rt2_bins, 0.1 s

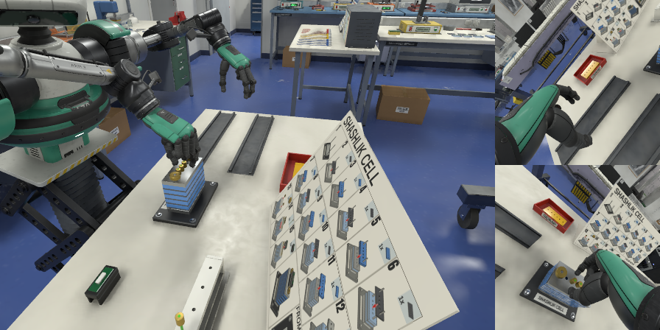R 420 -13 120, 1 -1 -100, 99 14 1, 15, tips 15 26 125, 15 69 126, 7 43 71, -10 41 63, -22 40 57. L 415 322 182, 0 0 -100, -98 21 0, 77, tips 15 -1 124, 24 -93 125, 7 -93 126, -10 -40 66, -22 -39 59. Base. Camera 777 -516 496, -30 78 -54, 93 36 0

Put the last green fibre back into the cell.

0 128 128 130 128 128 128 215 128 128 128 128 128 128 128 128 128 128 128 128 129 128 129 128 128 128 128 128 128 51 128 128 128 128 128 128 128 128 128 128 128 128 128 128 128 128 128 128
